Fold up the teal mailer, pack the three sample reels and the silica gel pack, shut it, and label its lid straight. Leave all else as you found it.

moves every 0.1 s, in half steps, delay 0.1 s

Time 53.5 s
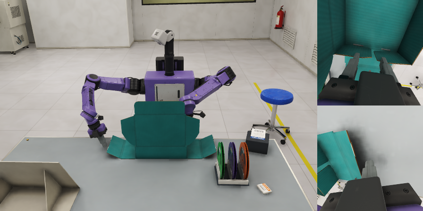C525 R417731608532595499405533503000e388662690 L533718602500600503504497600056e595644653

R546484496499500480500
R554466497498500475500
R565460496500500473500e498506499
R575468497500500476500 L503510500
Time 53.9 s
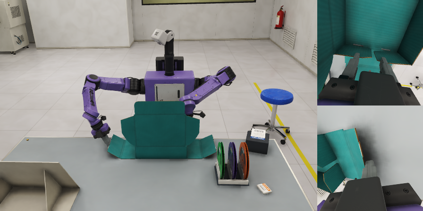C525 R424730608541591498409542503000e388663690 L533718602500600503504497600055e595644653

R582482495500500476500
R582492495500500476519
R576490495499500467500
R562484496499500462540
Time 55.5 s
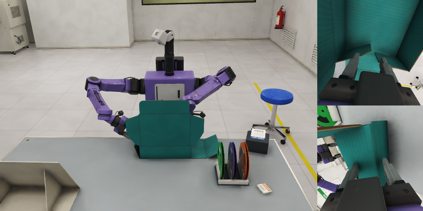C525 R465713606579561496439579502064e390664684 L533718601500600503504497600055e595644653

hold
hold
L507510501
L514512502
L521514503
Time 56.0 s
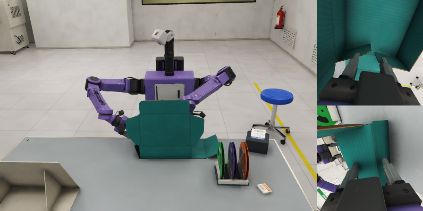C525 R465713606579561497439579502065e390664684 L533718601500600503504497600055e595644653

R504502498 L530514502
R515502498 L531516504
R527502497 L530516502e521510503
R534502495500498500500 Le514512499
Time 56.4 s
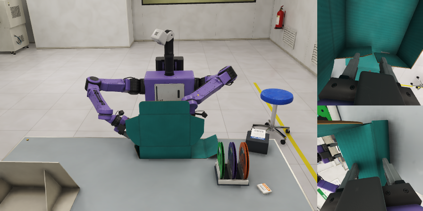C525 R466713606579561497439579502064e390664684 L536718602499600503504497600054e598644654

R535500496
R527500497
hold
hold
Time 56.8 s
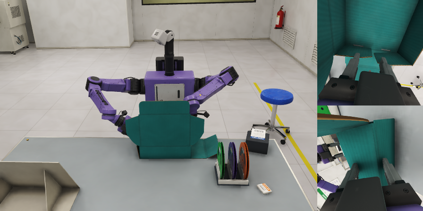C525 R471713606579561497439579502065e392663682 L539718602499600503504497600055e600645655

hold
hold
R505510497501500520497
R508518497501500538500
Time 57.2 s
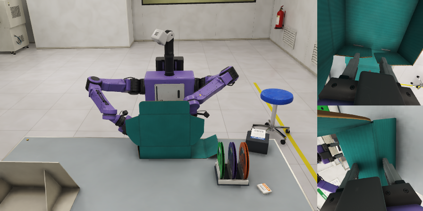C525 R471713606579561497439579502063e392663681 L539718602500600503504497600055e600645655

R511526496502500555500
R508532497503500561500
R506536502506498563500
R501538508510494562496
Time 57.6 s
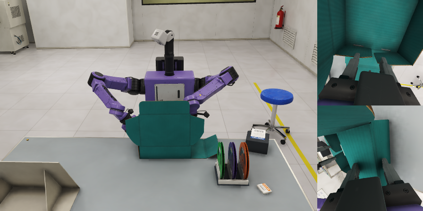C525 R473717606559581498419559503062e398654678 L539718602500600503504497600055e600645655

R498540520515492561500
R498540527522492559492e588450457
R495544536529492555500
R494546543534492549490
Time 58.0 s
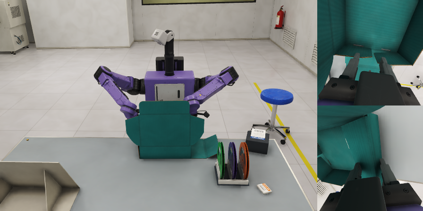C525 R473723609530595508404529503050e411644672 L539718602500600503504497600055e600645655

R489550546537494543500
R486552546535496536486 L502516501
R484540539527496527500
R484534534520498517490
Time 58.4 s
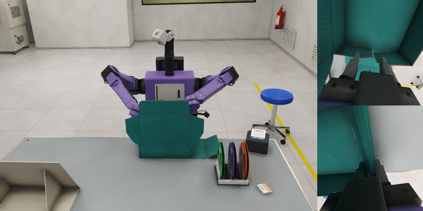C525 R471729616507596526400506503027e423641665 L539718602500600503504497600055e600645655

R486520522513498509483
R491514513
hold
R496514507
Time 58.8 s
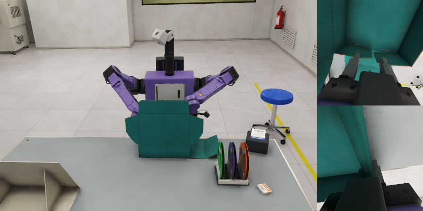C525 R470731619502595531400501504015e427641663 L539718602499600503504497600056e600645655

R498522506
R498530506
R498536506
R496538505
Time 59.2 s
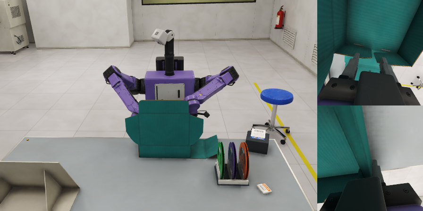C525 R470732619502595532400501504015e427641663 L539718602499600503504497600056e600645655

R496536502
R497534500
R497536503
R497536503504498501500
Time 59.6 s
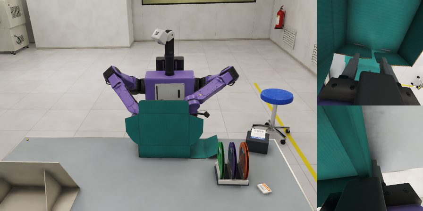C525 R469734619502595530400500504014e427642663 L539718602499600503504497600056e600645655

hold
hold
hold
hold
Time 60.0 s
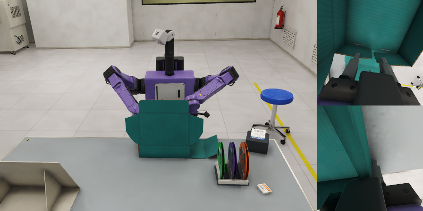C525 R469735619501596528400500504014e427642663 L539718602499600503504497600055e600645655

hold
hold
hold
hold
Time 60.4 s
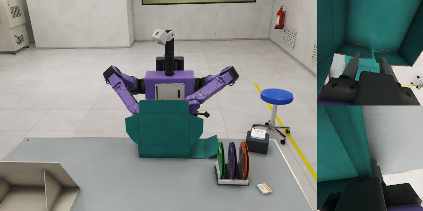C525 R469735619501596528400500504014e427642663 L539718602499600503504497600055e600645655

R498534506
R498536506
hold
R499536507
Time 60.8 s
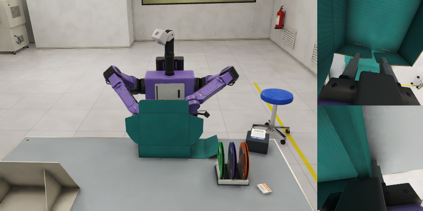C525 R469735619501596528400500504014e427642663 L539718602500600503504497600055e600645655

hold
hold
hold
hold
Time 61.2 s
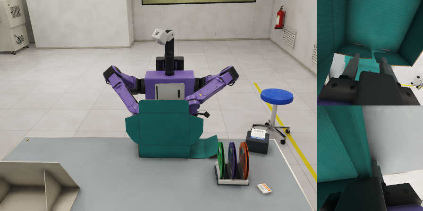C525 R469735618501596528400500503014e427642663 L539718602500600503504497600055e600645655

hold
hold
hold
hold
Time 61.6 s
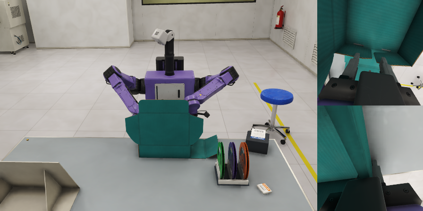C525 R469735618501596527400500503014e427642663 L539718602500600503504497600055e600645655

hold
R498510509513500498510e495514493
R498492509513500498508e496506499
R498488509e496504499
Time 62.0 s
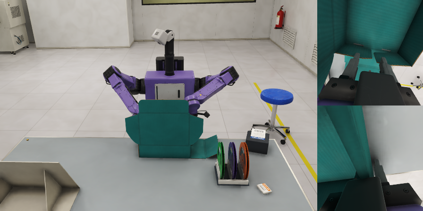C525 R469735619501596528400500503024e427642663 L539718602500600503504497600054e600645655

R501490508e498502499
R504494514506504500500
R507496522503508500500
R506498521503508500500
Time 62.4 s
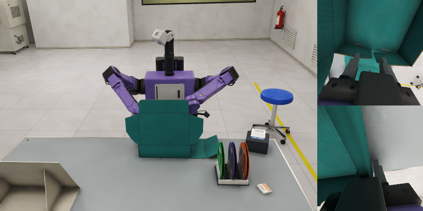C525 R469733621501595532400500504022e426642663 L539718602500600503504497600054e600645655

hold
R502502504
R501502498500502500486
hold
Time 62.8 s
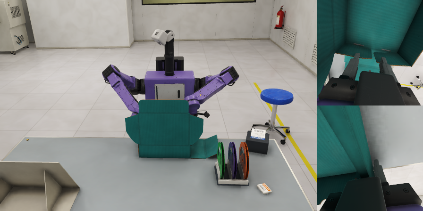C525 R470733623502595532400500507022e425641665 L539718602500600503504497600054e600645655

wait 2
R500504497
R500508497
R500514497500500500504
R500522497
R500528497
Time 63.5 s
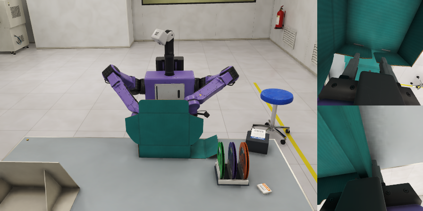C525 R470733623503595532400500508013e425641665 L539718602500600503504497600055e600645655

R500534497
R500540497
R501542498503500500504
R500542500
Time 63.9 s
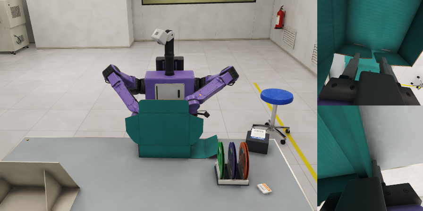C525 R470734623502595531400500507014e426641664 L539718602500600503504497600055e600645655

hold
R500536503
hold
hold
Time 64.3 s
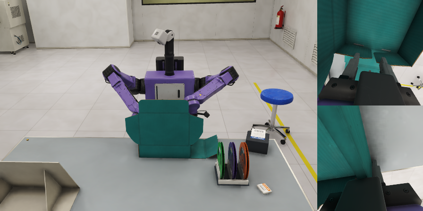C525 R470735623502596528400500507014e426641664 L539718602500600502504498600055e600645655

R500504494502500501500
hold
hold
R500504494503500500500
R501504496
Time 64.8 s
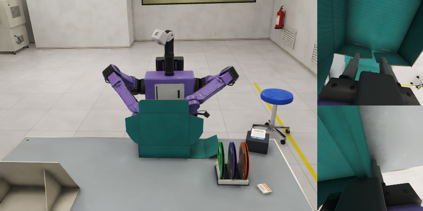C525 R470735622502596528400500507014e426640665 L539718602500600503504497600055e600645655

R500502497500500500500
R501502498
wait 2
R501504498502500501509
R502516501506500500500
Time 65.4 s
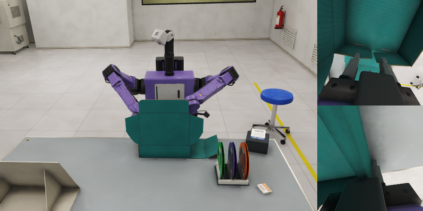C525 R470735622502596527400500507014e426640665 L539718602500600503504497600055e600645655

R503530505510502498500
R503536508513502498500
R502538507
R502538507
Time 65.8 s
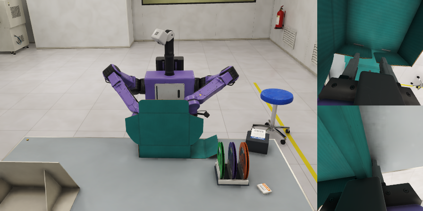C525 R470735622502596527400500507015e426640664 L539718602500600503504497600055e600645655

hold
R503536508 L501514498
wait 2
R502522507515500498500
R500510506515500498512
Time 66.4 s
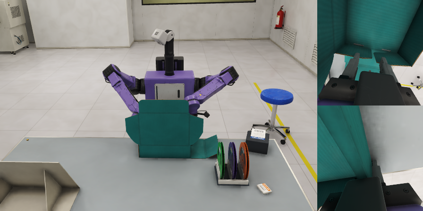C525 R470735622502597526400500507014e426640665 L539718602500600502504498600055e600645655

R500494506
R500482506
R499482504 L500514500
hold
